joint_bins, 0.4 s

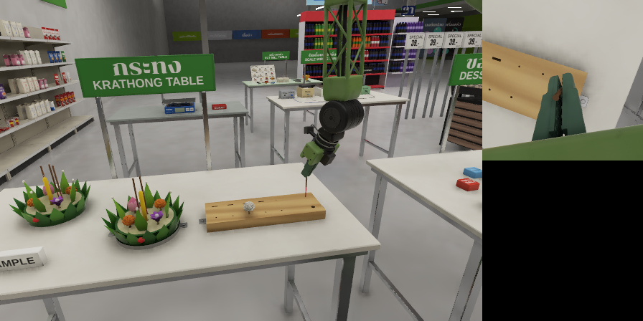R joints 16 48 136 -5 -31 1, 708 -174 103, 45 -8 -89, -20 -98 -1, 3. Torso joints 816. Base. Camera 327 597 490, 60 -71 -36, -77 -63 -3

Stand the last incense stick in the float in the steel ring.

121 111 127 136 140 118 0 128 128 128 128
